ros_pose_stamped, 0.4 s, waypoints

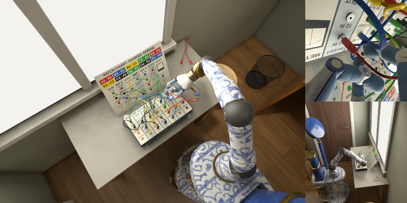R 537 44 93, 10 72 -68, 9 68 73, 26, tips 0 28 102, 14 13 143, -11 11 146. Base. Camera 267 357 995, 30 -22 -93, -58 -82 1
pose: {position: {x: 0.5366, y: 0.0439, z: 0.0928}, orientation: {x: 0.059, y: 0.916, z: 0.396, w: 0.029}}
gripper: {position: 0.0259}
thumb: {thumb_x: 0.0000, thumb_y: 0.0280, thumb_z: 0.1023}
index: {index_x: 0.0140, index_y: 0.0131, index_z: 0.1427}
middle: {middle_x: -0.0109, middle_y: 0.0115, middle_z: 0.1459}
base: {forward: 0.0000, left: 0.0000, turn_left: 0.000}

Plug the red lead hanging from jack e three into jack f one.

pose: {position: {x: 0.5365, y: 0.0439, z: 0.0925}, orientation: {x: 0.059, y: 0.916, z: 0.397, w: 0.029}}
gripper: {position: 0.0041}
thumb: {thumb_x: 0.0000, thumb_y: 0.0285, thumb_z: 0.1018}
index: {index_x: 0.0002, index_y: -0.0002, index_z: 0.1393}
middle: {middle_x: 0.0017, middle_y: -0.0008, middle_z: 0.1384}
